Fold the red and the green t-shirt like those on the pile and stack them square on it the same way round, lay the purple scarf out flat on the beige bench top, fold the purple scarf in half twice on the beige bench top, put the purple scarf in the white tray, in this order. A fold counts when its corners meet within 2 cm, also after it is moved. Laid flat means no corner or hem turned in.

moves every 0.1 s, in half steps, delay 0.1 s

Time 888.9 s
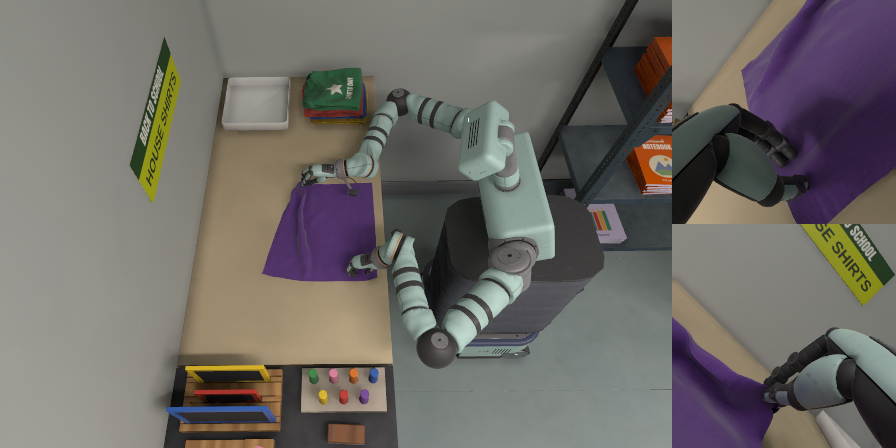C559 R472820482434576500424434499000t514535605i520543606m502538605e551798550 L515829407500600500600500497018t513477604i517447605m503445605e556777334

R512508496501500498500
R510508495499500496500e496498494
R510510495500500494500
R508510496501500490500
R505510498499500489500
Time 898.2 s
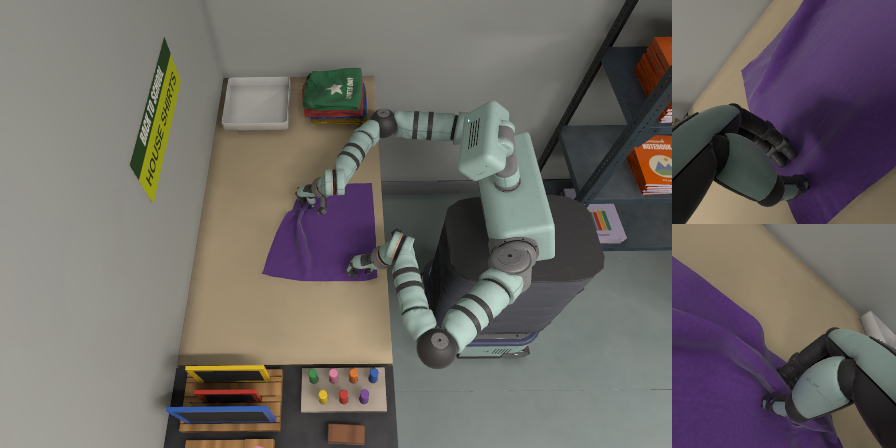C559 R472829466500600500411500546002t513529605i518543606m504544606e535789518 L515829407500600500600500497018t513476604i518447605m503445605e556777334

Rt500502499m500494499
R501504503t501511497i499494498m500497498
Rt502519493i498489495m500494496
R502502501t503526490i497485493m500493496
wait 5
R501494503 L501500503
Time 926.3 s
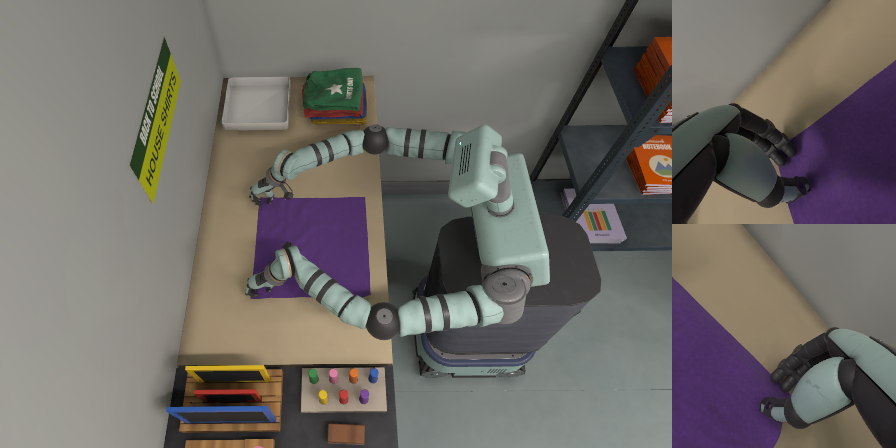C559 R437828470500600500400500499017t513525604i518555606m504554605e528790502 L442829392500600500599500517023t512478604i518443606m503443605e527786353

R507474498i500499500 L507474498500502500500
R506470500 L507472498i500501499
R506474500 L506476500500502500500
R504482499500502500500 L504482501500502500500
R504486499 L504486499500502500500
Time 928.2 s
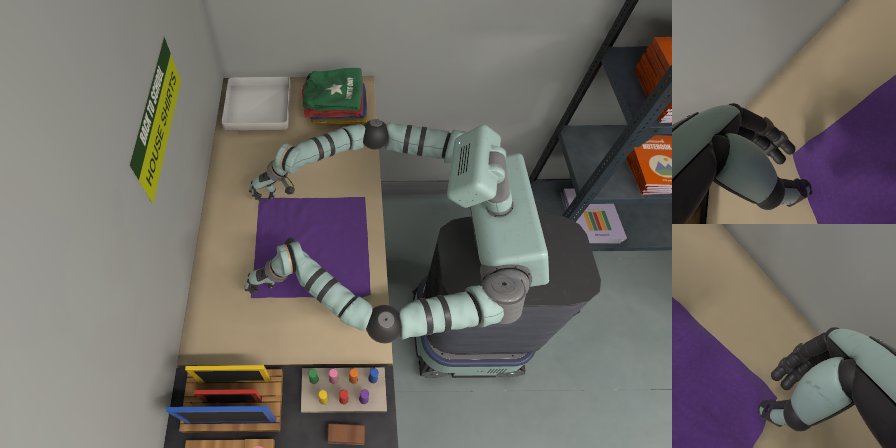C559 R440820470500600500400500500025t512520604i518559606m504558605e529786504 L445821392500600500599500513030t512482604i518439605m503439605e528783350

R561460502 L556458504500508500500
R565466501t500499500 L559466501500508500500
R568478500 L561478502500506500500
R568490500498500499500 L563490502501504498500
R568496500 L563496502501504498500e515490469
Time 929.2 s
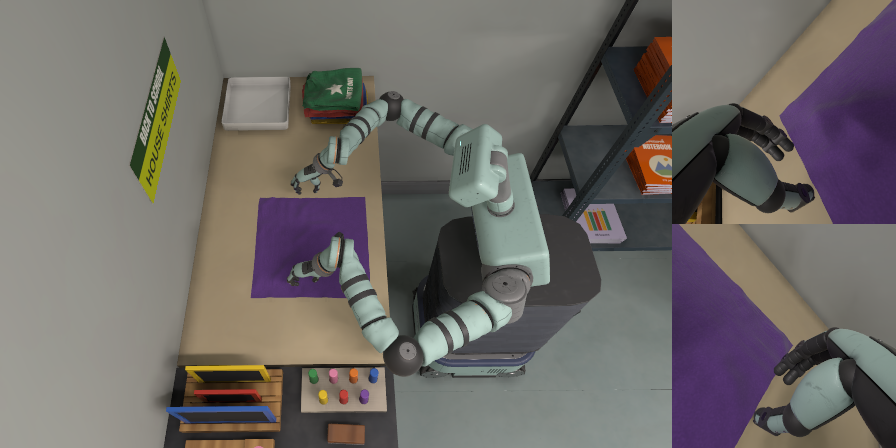C559 R476813470499600499400499499036t512515604i518563606m504563605e542782530 L477813393499600500600501505036t512485604i518437605m503436605e537776329

R574496500 L571498501499504497500
R574496500 L571498501
R574498500 L571498501501502498500
R576498500 L573498502501504498500
R574496500 L571498501
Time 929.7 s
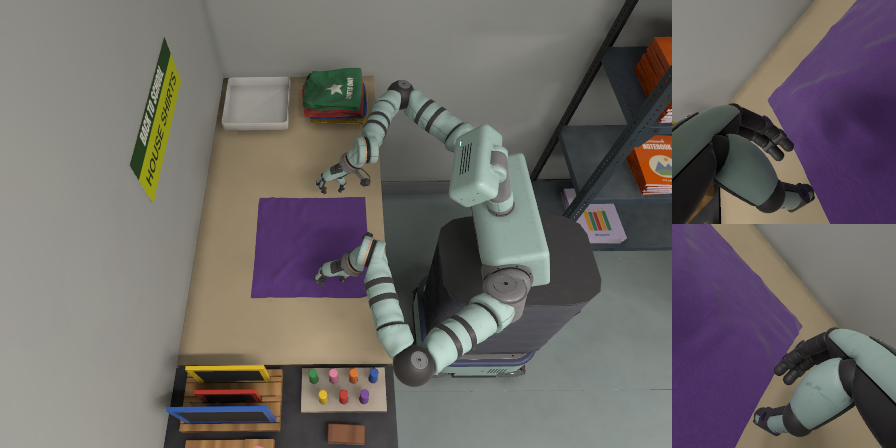C559 R496813470499600499400499499036t512515604i518563606m504563605e550779538 L496813394499600500600501502036t512485604i518437605m503436605e541772323

R559496499 L559498501
R542498500 L542498502
R522498499 L522498499
hold
L502498501500502500500
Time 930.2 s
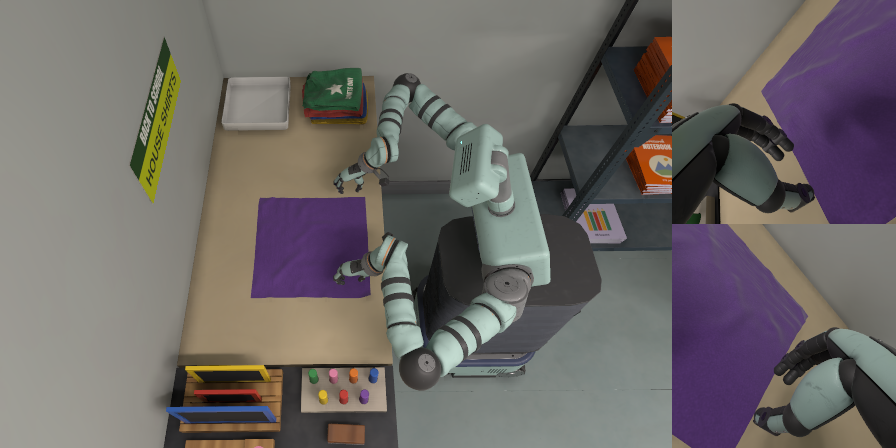C559 R507813470500600499400500499036t512515604i518563606m504563605e554775542 L507813394499600500600501501036t512485604i518437605m503436605e544769320

hold
hold
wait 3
R500496500
hold
hold
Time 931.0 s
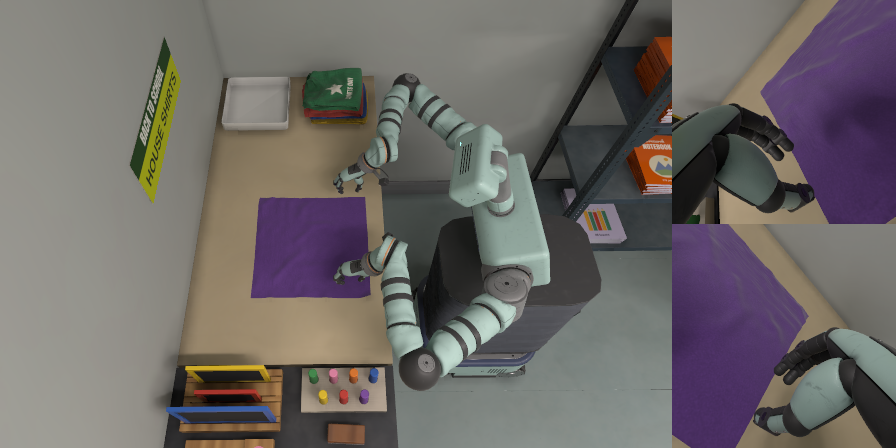C559 R507813470500600499400500499036t512515604i518563606m504563605e554775542 L507813394499600500600501500036t512485604i518437605m503436605e544769320

R503496499
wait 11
R508502501 L509502499
R514510503 L514508496
R518516502 L519516494
R518520502502500501500 L521520494501500498500
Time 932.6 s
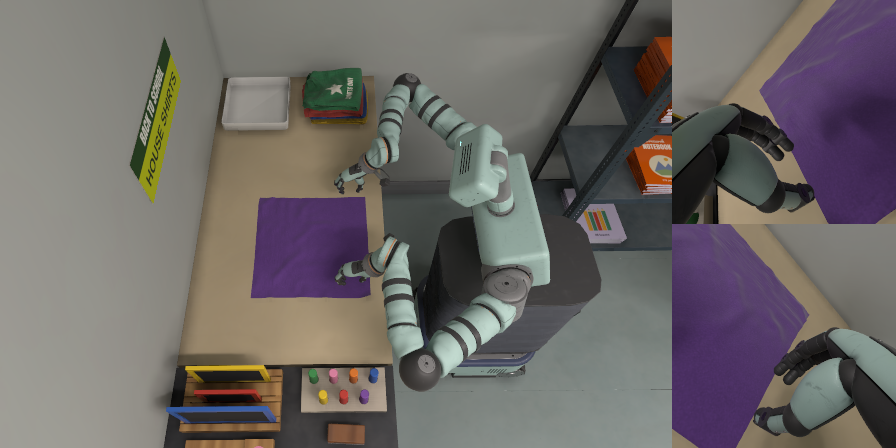C559 R508814471500600499400500499036t512515604i518563606m504563605e555775543 L508814394499600500600501500036t512485604i518437605m503436605e544770319

R518522502 L518522496
R516524503 L516524495
R512526502 L514524496
R508526501 L510524497
R506526500 L507526498500498500500
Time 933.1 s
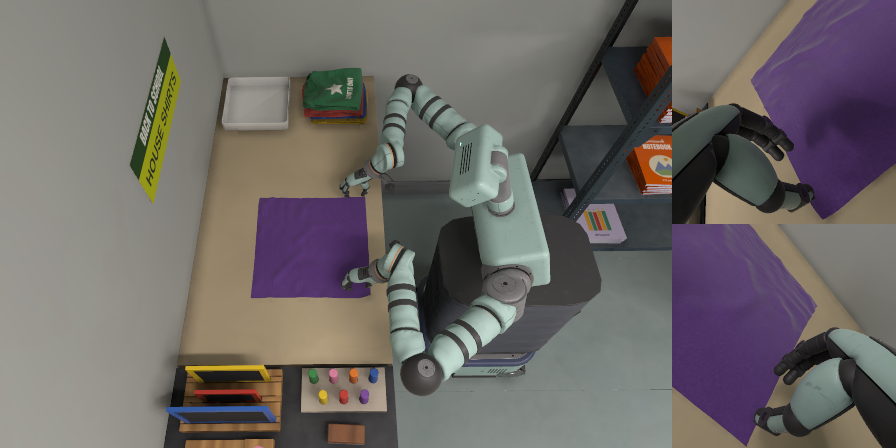C559 R512822472500600500400500499036t512515604i518563606m504563605e556779544 L513822392500600500600500500036t512485604i518437605m503436605e545774318

R506526500 L504526499
R504520499 L504520499
R502514501 L504514499
hold
R503498499
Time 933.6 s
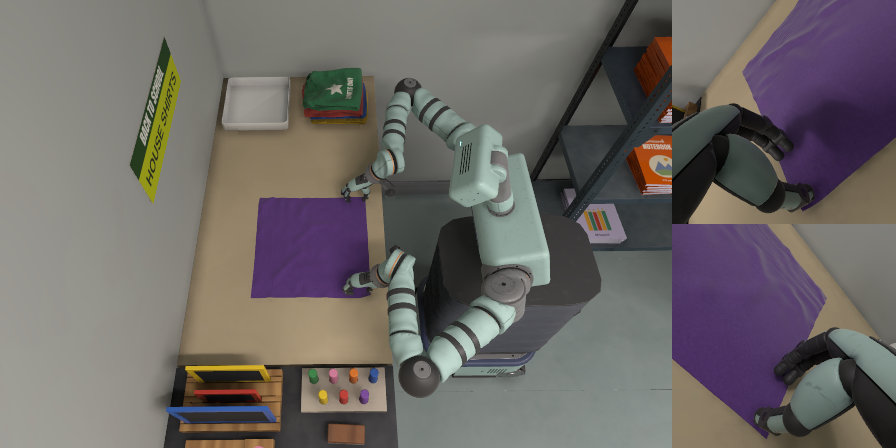C559 R513828472500600500400500499036t512515604i518563606m504563605e556782544 L514828392500600500600500501036t512485604i518437605m503436605e545777318

hold
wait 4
L500496500
hold
L502498501
hold
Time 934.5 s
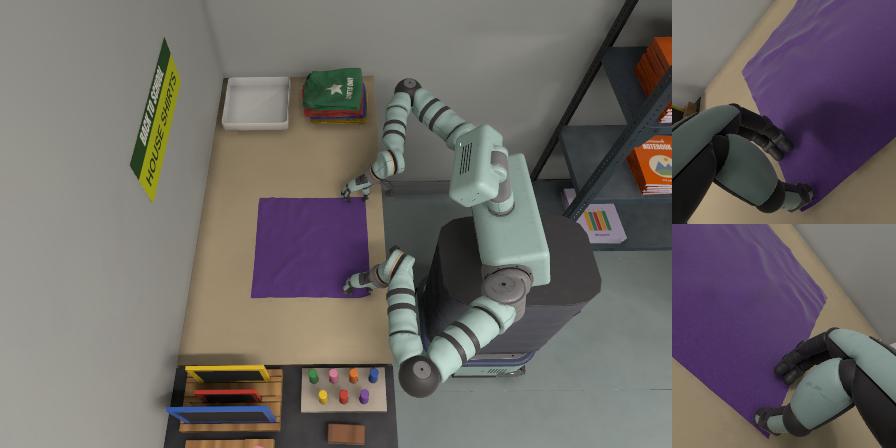C559 R513828472500600500400500499036t512515604i518563606m504563605e556782544 L513828392500600500600500501036t512485604i518437605m503436605e545777318

hold
R502498501
R502500501 L502500501
L502502501
L503504499
R503500499 L503504499
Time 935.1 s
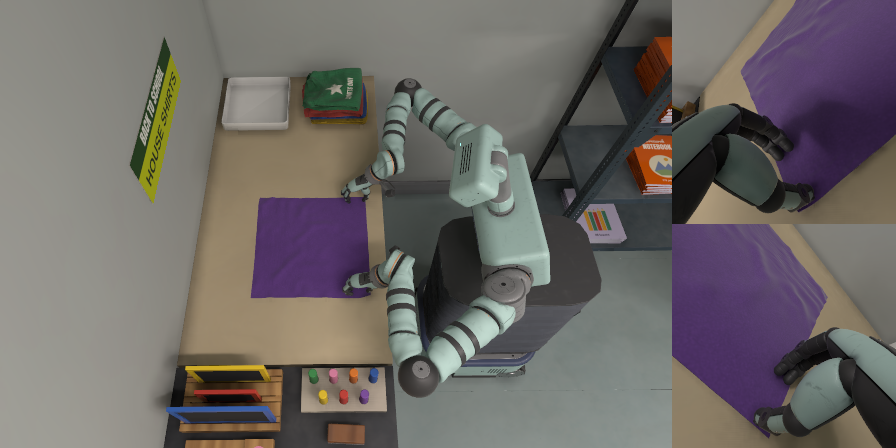C559 R513829472500600500400500499036t512515604i518563606m504563605e557783544 L513829392500600500600500501036t512485604i518437605m503436605e544778318

L503504499
hold
R500500500
Lm501500501
Li500500501
hold
Rt501500500
Lt501500500
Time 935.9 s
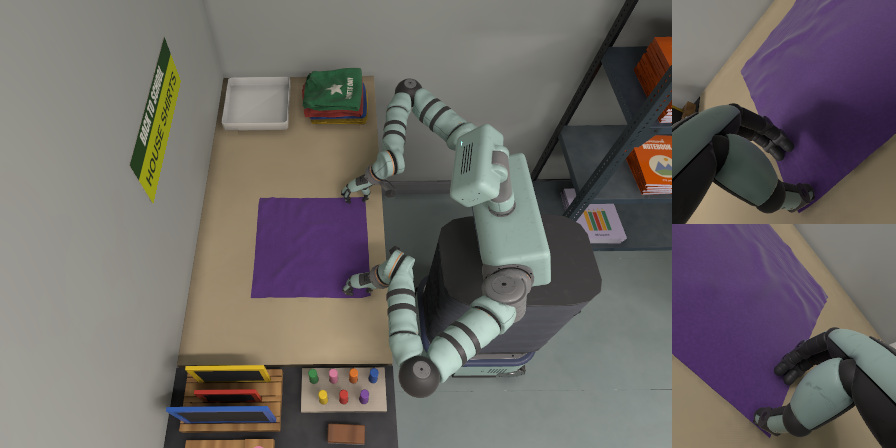C559 R513829472500600500400500499036t512515604i518563606m504563605e556783544 L513829392500600500600500501036t513485604i518437606m504437605e544778318

Rt500505500i500494500m500495500 Lt500495500i500506500m500505500
R498500499 L498504499
R496500499 L496504499i500506500m500505500
R496502499t500504500i500494500m500495500 L496504499t500496500i500506500m500505500
R496500499t500504500i500494500m500496500 L496504499t500496500i500506500m500505500
R494500498t500504500i500494500m500495500 L496504501t500496500i500506500m500505500
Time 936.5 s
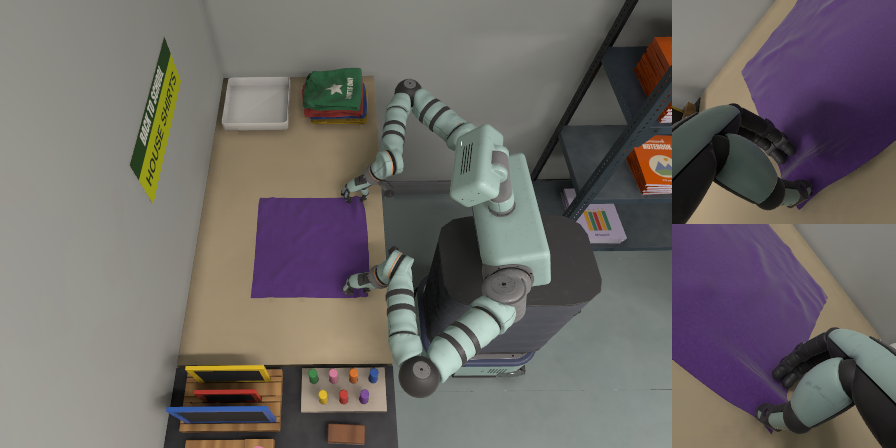C559 R512829472499600500400499499026t512519604i518558606m504558605e556783544 L512829392500600500600500501026t513481604i518443606m504442605e544778318

R494502500t500504500i500494500m500495500 L496504501t500496500i500506500m500505500
R496500501t500505500i500494500m500495500 L498504499t500496500i500506500m500505500
R496500499i500494500m500495500 L498504499t500495500i500506500m500505500
R496502499t500505500i500494500m500495500 L496504499t500495500i500506500m499505500
R496502499t500505500i500494500m500495500 L496504499t500495500i500506500m499505500
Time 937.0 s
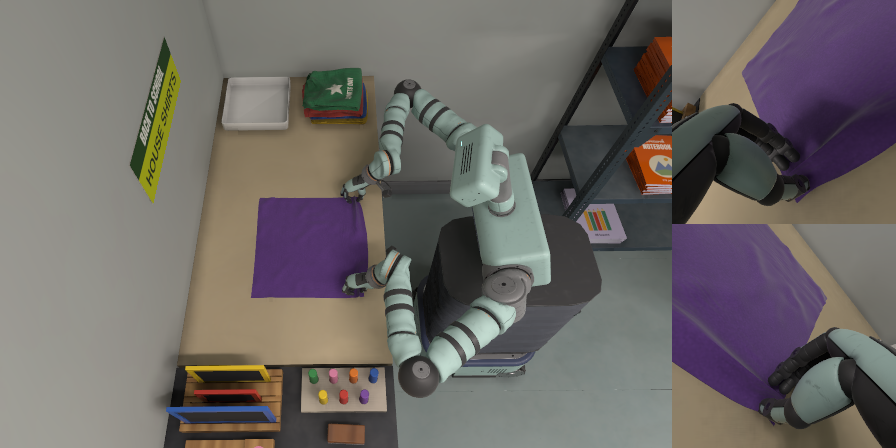C559 R510829472499600500400499499011t512525605i518548606m504550605e556783544 L511829392500600500600500501011t513475605i518452606m504451605e544778318

R496502499t500505500i500494499m500495500 L496504499t500495500i500506499m500505500
R496502499t500505500i500493498m500495500 L496504499t500495500i500506499m500505500
R498500499t500506500m500495500 Lt500495500i500505498m500505500
Rt500506500m500495500 Lt500497500m500505500
R500502500t500507500m500495500 Lt500497499i500502499
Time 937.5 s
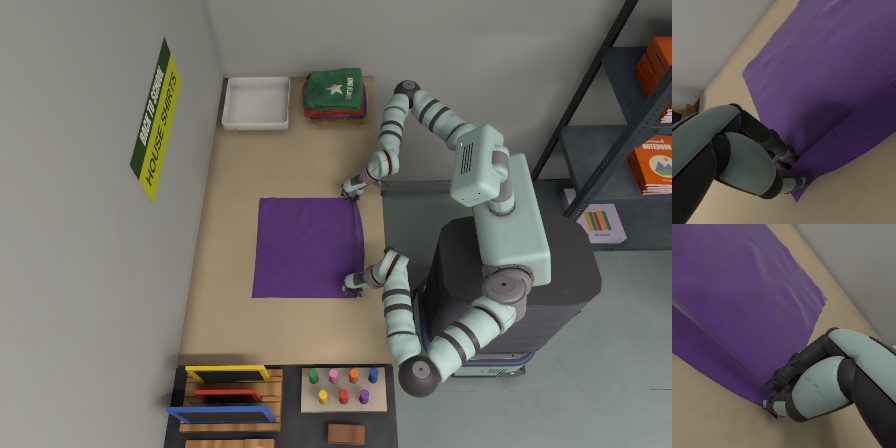C559 R509829472500600500400500499000t512530605i518541605m504543605e555784543 L510829392500600500600500501001t513472605i518459605m503457606e544779318

Rt501507498i499497499m500499499 L503506499t501489496i499505498m500503498
Rt502515494i498491496m500496497 Lt502481493i498510496m501504497
Rt502523490i498486493m500492495 Lt502476491i498513494m501505496
Rt503525490i498484493 L500504500
Rt503524490
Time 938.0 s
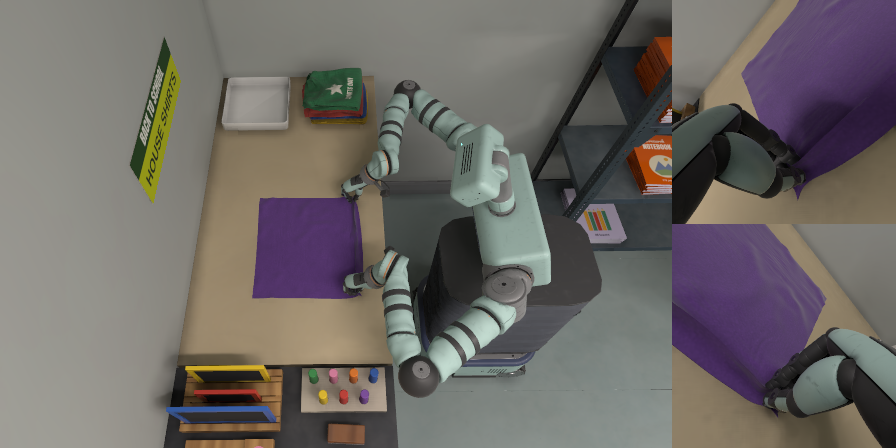C559 R509829472500600500400500499000t512532605i517542605m503541605e555784543 L510829392500600500600500501000t512469604i517459605m504460604e544779318

Rm502494497 Li499514493
Lt503479491
R503502499m502494497
Li497514494
hold
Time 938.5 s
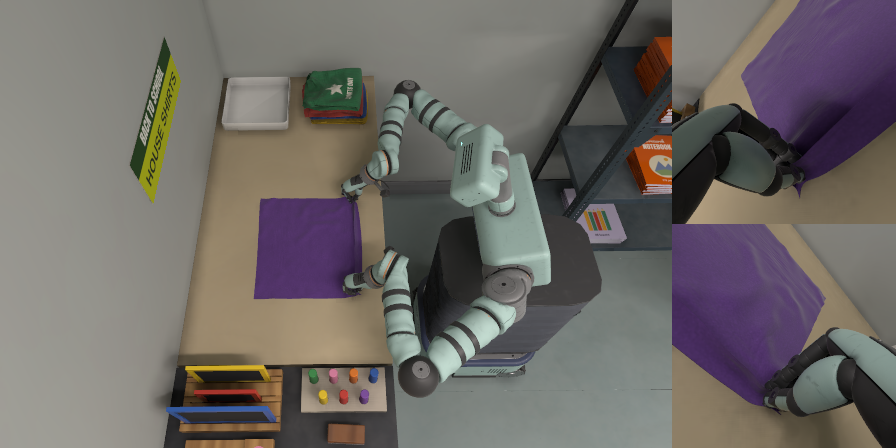C559 R509829472500600500400500499000t512532605i518541605m503539605e555784544 L510829392500600500600500501000t513468604i520459605m504460604e544779318

hold
Lt502479491i497514493m500506497
R501500498
R497496497501500498500 L498498499
R492488497499500497500 L492490499499502497500i498515493
R488478498499500496500 L485478499499502496500
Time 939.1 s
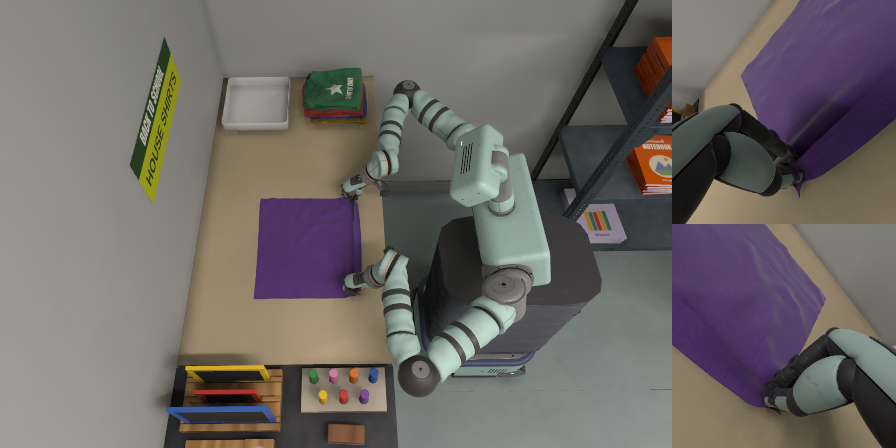C559 R508829472500600501400500499000t512532605i518541605m503539605e555784543 L509829392500600500600500501000t513468604i518458605m505460604e544779318

R485470499499500496500 L483470501499500496500
R484468499499500496500 L481468500501500496500
R481470500 L481470500501500496500
R479472499501500498500 L479472499
R479472499501500496500 L478470501499500497500
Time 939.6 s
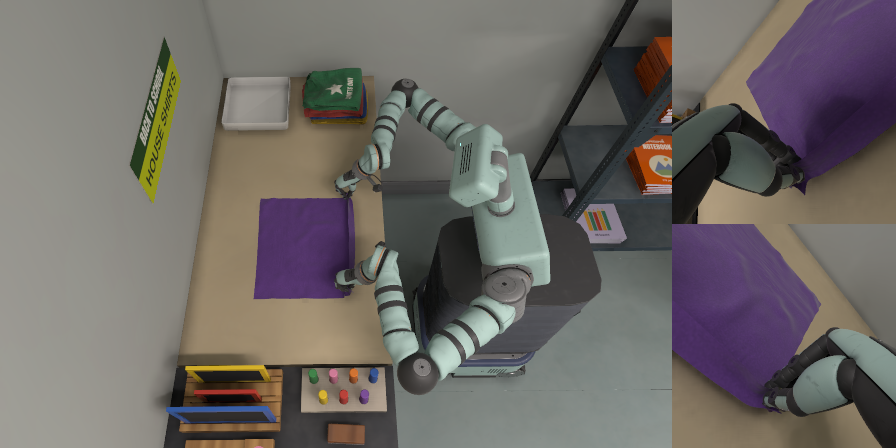C559 R504822472504600500400504499000t512532605i518541605m503539605e553780542 L504822392505600500600495500000t512468604i518459605m505460604e544775319

R479470499499500496500 L478470501499500496500
R479470499499500496500 L479470499
R479472499 L479472499501500498500
R477472499501500498500 L477472499499500496500
R477472500501500498500 L477472500
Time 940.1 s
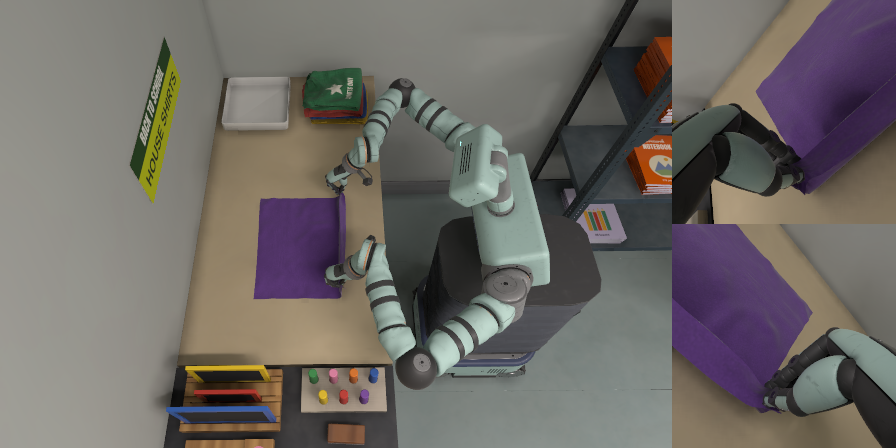C559 R497815471508600500400508499000t512532605i518541605m503539605e550777539 L498815392508600500600492500000t512468604i518459605m505460604e543772321

R477472500499500496500 L477472500501500498500
R475472500 L477474500501500496500
R475474500501500498500 L477476499
R475476498501500496500 L475476498499500497500
R475478500 L475476500499500497500
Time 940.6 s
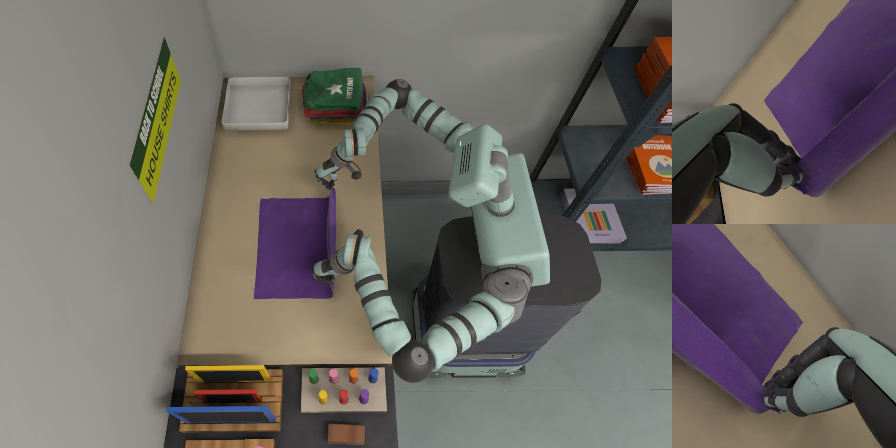C559 R490808472512599500401512499000t512532605i518541605m503539605e547775535 L490808392512599500599488500000t512468604i518459605m505460604e541769324

R475478500499500497500 L475478500501500496500
R473478499499500496500 L473478499501500496500
R471478499501500496500 L471478499499500496500
R470482500501500496500 L470482500
R470490500499500496500 L470490500501500498500
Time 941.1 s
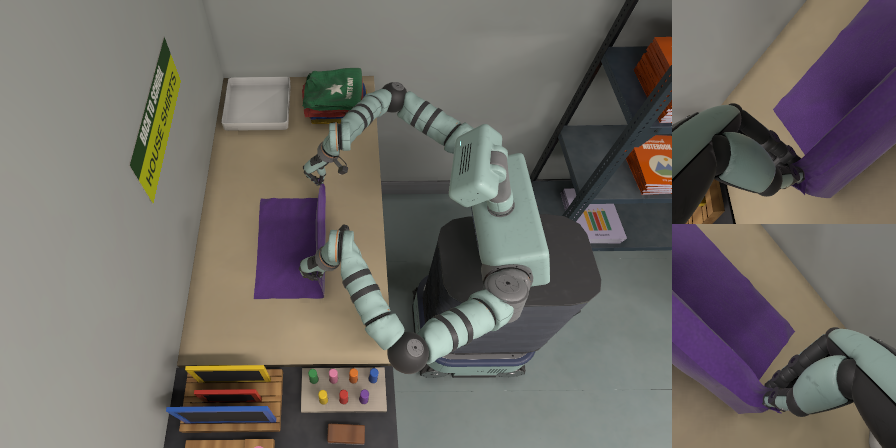C559 R481802471516599501401516499000t512532605i518541605m503540605e541773528 L481802392516599500599484500000t512468604i518459605m505460604e537767330

R470498500 L470498500501500496500
R471506499501500498500 L469508498499500496500
R471512499501500496500 L470514500499500496500
R471516499 L472516501
R473518499499500497500 L473516499501500498500
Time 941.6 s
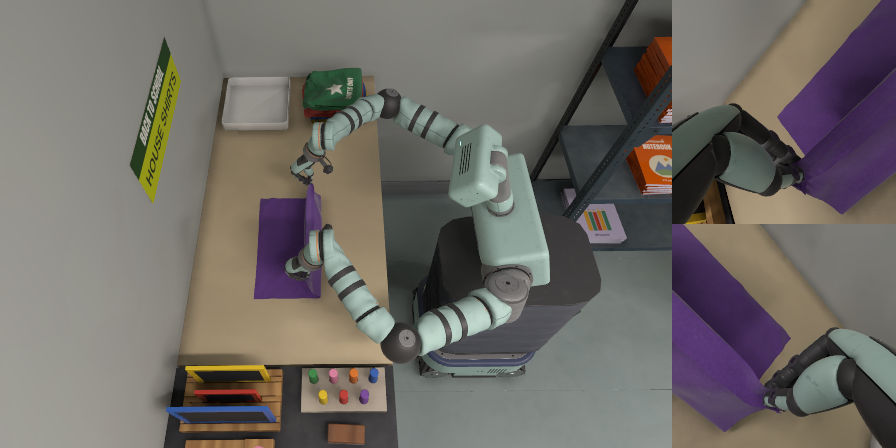C559 R473803471520598501402520499000t512532605i518541605m503540605e538774524 L473804392521598500598479500000t512468604i518459605m505460604e534769335

R475516500 L475516500
R477516500 L475516498
R477518499500500500500 L477518499500500500500
R477520500501500498500 L477520500
R477522500 L477522500500500500500
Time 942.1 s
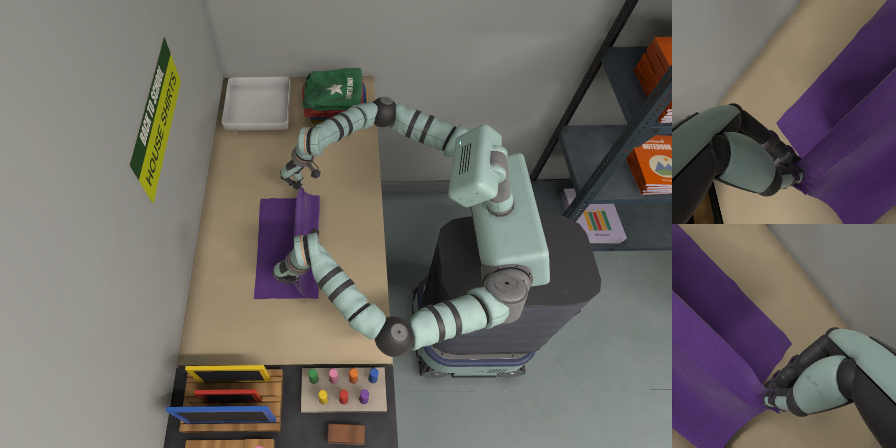C559 R465809471522598500402522499000t512532605i518541605m503540605e535778518 L466809392522597500597478500000t512468604i518458605m505460604e532773340

R477522499 L479522499501500498500
R479522499500500500500 L481524500
R481524500 L481524500
R487520500500500500500 L485518499500500500500
R492512499 L492512499
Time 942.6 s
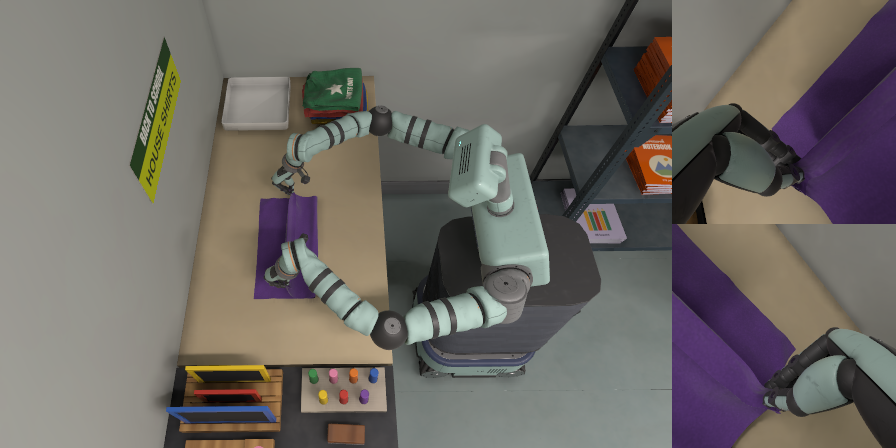C559 R458816471524597500403524499000t512532605i518541605m503540605e532782513 L459816392524597500597476500000t512468604i518458605m505460604e530778345

R498504499 L498506499
hold
hold
L503496499
R502496501501500498500
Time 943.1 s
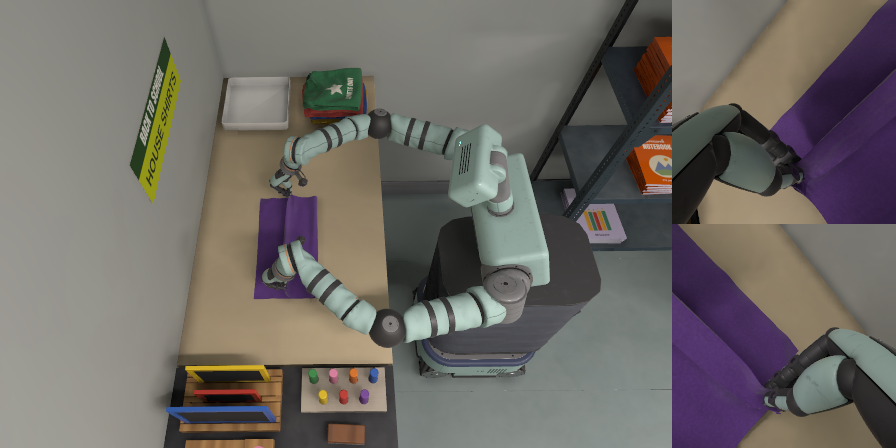C559 R457818471524597500403524499000t512532605i518541605m503540605e531783512 L457819392524597500597476500000t512468604i518458605m505460604e529779347

hold
hold
L504496499498500499500
R503498499
R500500500 L500500500
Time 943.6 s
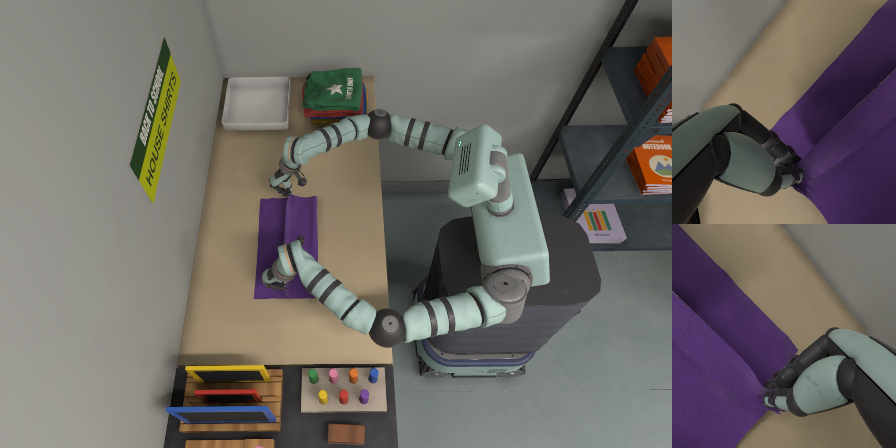C559 R457818471525597500403525499000t512532605i518541605m503540605e531783511 L457819392524597499597476500000t512468604i518458605m505460604e529779347

R496502499 L496502501
R492506499 L494506500
R489508501500502500500 L492508499
R489510501 L492508499
R490510499 L492508499
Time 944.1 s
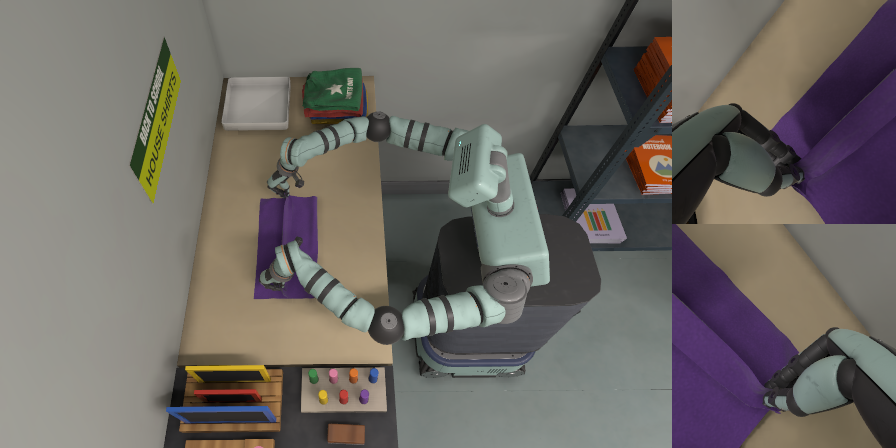C559 R455820472525597500403525499000t512532605i518541605m503540605e530784509 L455821392524597499597476500000t512468604i518458605m505460604e528780349

R490510499 L492508497
R490508499 L492510497
R492508499501500503500 L494510500
R494510500501500504500 L494510500501500503500
R492512499501500504500 L494510500501500504500
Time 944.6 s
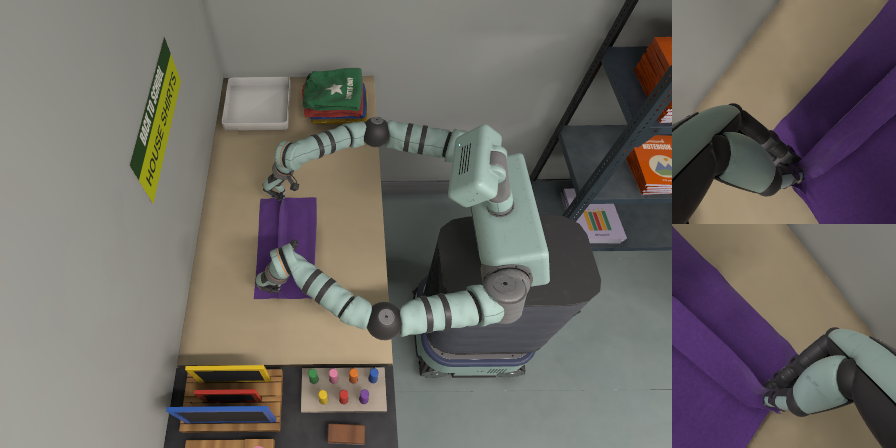C559 R450824471524597500403524500000t512532605i518541605m503540605e529785505 L452824392524597500597476500000t512468604i518458605m505460604e528782352

R492510497501500504500 L494510498501500504500
R496508499 L496508499501500504500
R500504500499500502500 L498504499
hold
hold
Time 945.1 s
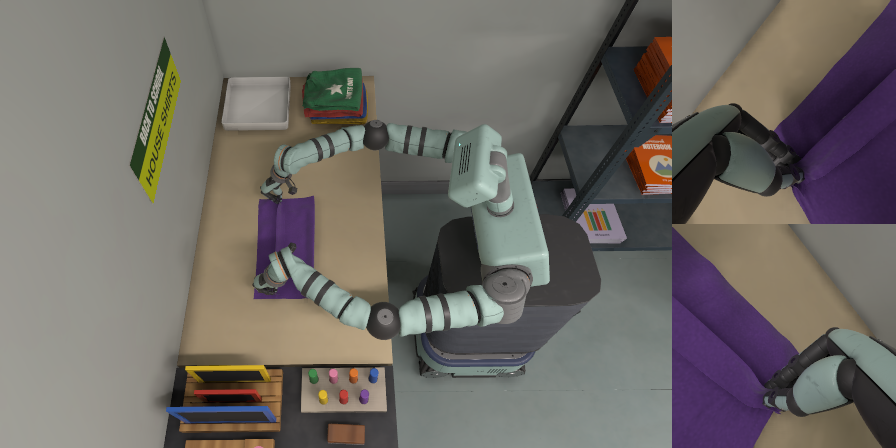C559 R448827471522598500402522500000t512532605i518541605m503540605e529787504 L449827392521598500598479500000t512468604i518459605m505460604e527784353

hold
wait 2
L506498500
R506496500
hold
L504496499
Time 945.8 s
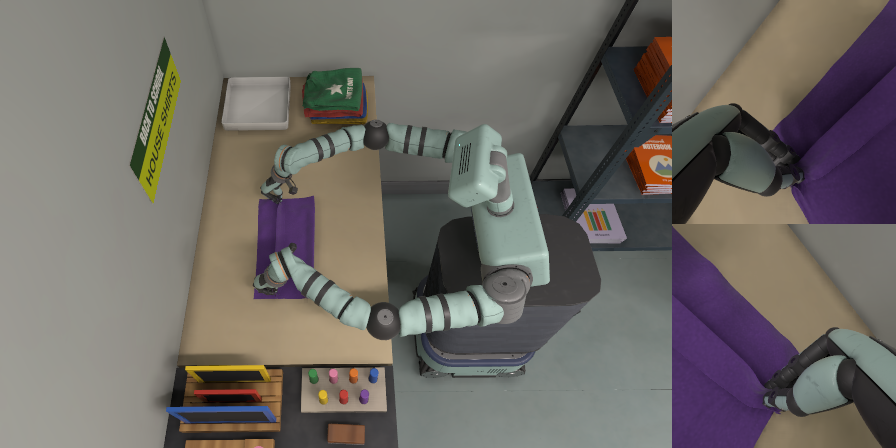C559 R449827471521598500402521500000t512532605i518541605m503540605e529787504 L450828392521598500598479500000t512468604i518459605m505460604e528784353

hold
R502496501
R500496500 L503496499
R498496499 L498496499
R496496499 L496496501
R494496498 L494496498
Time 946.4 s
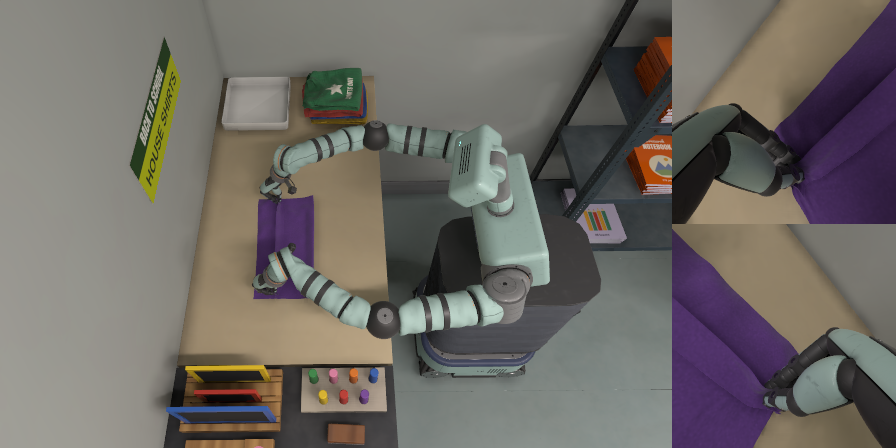C559 R447827471522598500402522500000t512532605i518541605m503540605e528787503 L449827392521598500598479500000t512468604i518459605m505460604e527784354

R492496497 L494494498
R494496500501500503500 L496494501
R496496499 L497496501
L500496500
R503496499
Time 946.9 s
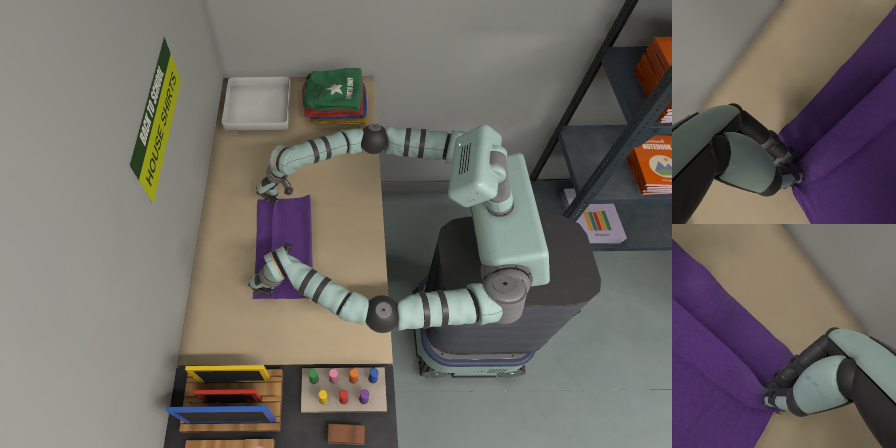C559 R445827471521598501402521500000t512532605i518541605m503540605e528786499 L447827392521598500598479500000t512468604i518459605m505460604e527783357

hold
hold
hold
R506496502499500502500t502520492i498489495m501497498 L504496499501498504500t502483493i499511495m499503498
R506496500498500506500t501503497i500504500m500510500 L506496500500500506500t501499498i500494501m499491501
R506496500499500508500t500486499i499520501m500523502 L507496498499500508500t500514500i500482501m499480501
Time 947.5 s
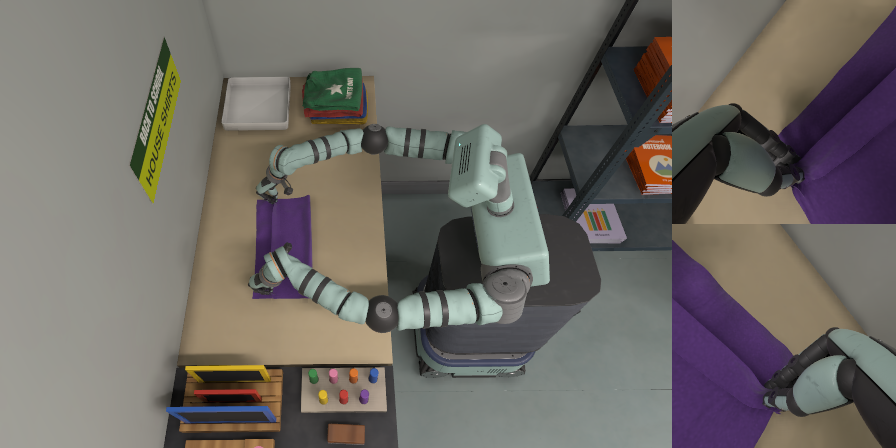C559 R445827471520598501402520500000t513532605i519541605m503540605e528786500 L446827392520598500598480501000t513468604i518459605m505460604e527783356

R506496500501500511500t499480500i498521501m500523501 L505496498501500511500t500520500i499478500m499476501
R506496500501500511500t500478500i499520500m500517500 L504496499501500511500t500520501i499480499m500482500
R504496499499500510500t500488500i499512499m500509499 L506496500501500511500t500511500m500490500
R504496499499500510500t500496500i499506499m500504499 L506496500501500511500t500504500
R506496500499500510500 L504496499501500511500i500499500m500499500
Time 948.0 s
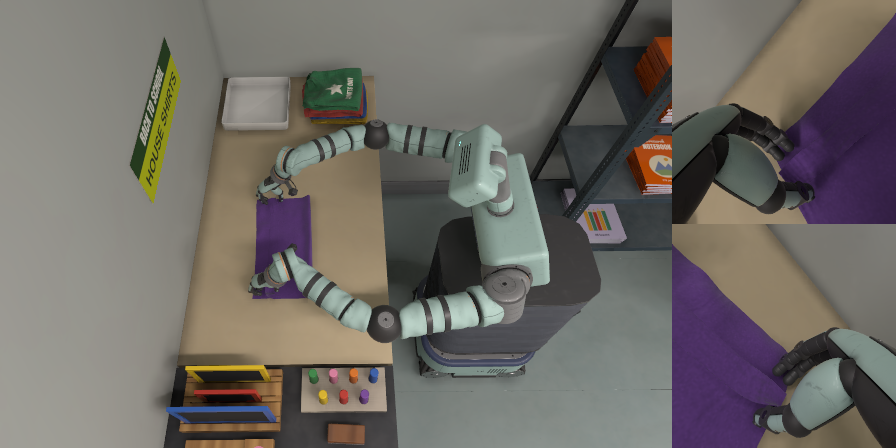C559 R445827471511599500401511500038t513513604i519563606m503564606e529788506 L447827392511599500599489501038t513486604i518436605m504435605e528784350

R506496500499500510500 L504496499501500511500
R504496499501500511500 L506496500501500511500
R506496500501500511500 L506496500501500511500
R506496500499500510500 L505496498501500511500
R504496499499500508500
